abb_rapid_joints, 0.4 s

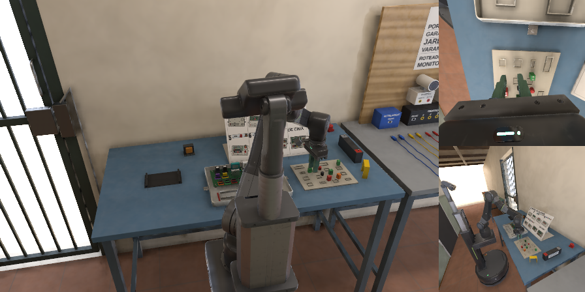R joints 41 39 82 0 59 41, 408 -387 901, 0 0 -100, 99 14 0, 24. Torso joints 410. Base. Camera -721 185 1771, 84 -12 -53, -16 -99 -3
MoveAbsJ [40.9,39.2,82.1,0.3,58.7,41.0], vmax, fine, tool0;
g_MoveTo 23.7;
Set_torso [409.9];
Set_base [0.0,0.0,0.0];

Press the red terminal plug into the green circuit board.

MoveAbsJ [47.3,45.1,73.7,0.0,60.8,33.2], vmax, fine, tool0;
Set_base [0.0,-0.2,0.0];
